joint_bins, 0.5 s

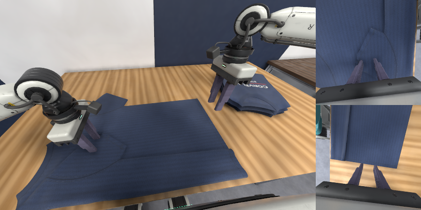R joints 123 54 -112 104 -67 94 -44, 418 -281 114, -9 0 -100, 100 -1 -9, 40. L joints 75 52 -70 125 -92 103 -19, 364 204 22, -1 1 -100, -100 -1 1, 40. Torso joints 237. Base. Head -8 45. Camera 150 -11 409, 70 -10 -71, -14 -99 0

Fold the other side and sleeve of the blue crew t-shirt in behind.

114 115 126 103 117 115 113 80 135 107 123 79 119 128 99 80 128 128 128 128 128 128
